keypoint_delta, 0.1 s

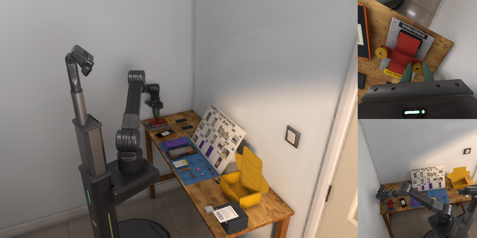R -189 1133 2075, 0 100 -1, -79 0 61, 26. Base. Camera 1195, -1 49 87, 100 1 0

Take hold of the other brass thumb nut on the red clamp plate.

R500500501487500477514500523 B500500500
